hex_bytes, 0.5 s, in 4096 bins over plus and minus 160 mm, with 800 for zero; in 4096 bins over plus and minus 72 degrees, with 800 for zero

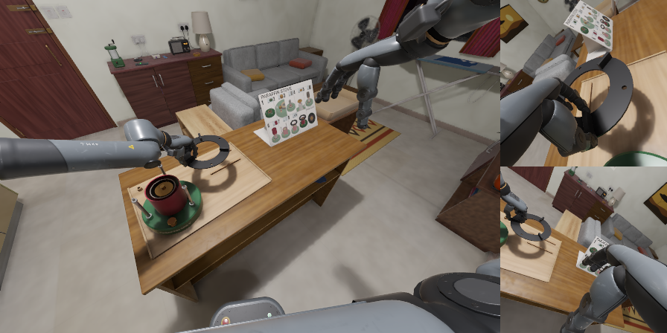R 195 174 336, 0 100 0, -36 0 93, 96, tips 17 -13 122, 29 106 123, 6 107 125, -18 107 121. L -244 468 484, 2 100 5, -41 6 -91, 22, tips 17 -18 124, 25 -66 125, 6 -45 63, -13 -42 56. Camera 660, 0 73 68, 100 0 0

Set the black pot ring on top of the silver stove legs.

7FD7FD80080080080100080080080080080080080080080080080080066DA8962F7FD81EA5BEF4800800800800800800800800800800800800
